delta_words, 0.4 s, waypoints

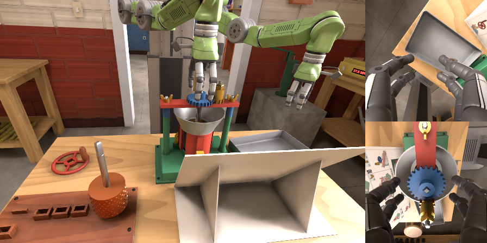R 63 198 537, -1 100 0, -13 0 99, 90, tips 18 -53 146, 18 53 147, -18 53 146, -18 -53 147. L 443 270 642, 0 100 0, -67 0 -74, 43, tips 18 30 147, 18 -29 146, -18 -29 146, -18 29 147. Base. Camera 490, 3 50 86, 100 -5 0

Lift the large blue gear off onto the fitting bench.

R right 4 down 24 away 1 tipaway 0t500500500i500500500m500501500r500499500 L right 0 close 1t500500500i500500500m500500500 B500500500
